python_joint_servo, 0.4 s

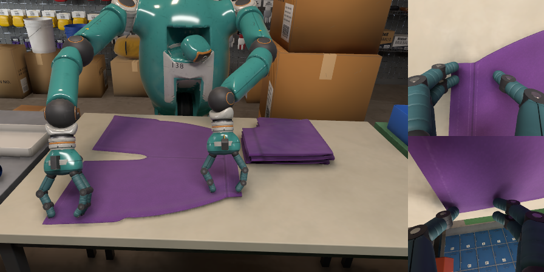R joints 74 42 -74 34 87 -43 -71, 715 -363 21, 50 1 -87, 17 98 11, 51, tips 0 -35 145, 12 33 146, -12 33 146. L joints 83 17 -78 46 -120 58 -48, 670 39 24, 46 0 -89, -18 -98 -10, 52, tips 0 35 146, 12 -34 147, -12 -34 147. Torso joints 484. Base. Camera 1349 -141 533, -88 15 -46, 16 99 3
right.servo_j([1.285, 0.734, -1.286, 0.600, 1.516, -0.756, -1.231])
right.gripper.move(0.051)
right.move_thumb(0.000, -0.035, 0.145)
right.move_index(0.012, 0.033, 0.146)
right.move_middle(-0.012, 0.033, 0.146)
left.servo_j([1.441, 0.302, -1.361, 0.801, -2.089, 1.012, -0.834])
left.gripper.move(0.052)
left.move_thumb(0.000, 0.035, 0.146)
left.move_index(0.012, -0.034, 0.147)
left.move_middle(-0.012, -0.034, 0.147)
torso.move(0.484)
base.move(0.000, 0.000, 0.000)

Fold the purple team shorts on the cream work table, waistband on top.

right.servo_j([1.280, 0.704, -1.264, 0.538, 1.541, -0.756, -1.286])
right.gripper.move(0.052)
right.move_index(0.012, 0.034, 0.146)
right.move_middle(-0.012, 0.034, 0.146)
left.servo_j([1.434, 0.287, -1.363, 0.773, -2.089, 0.998, -0.844])
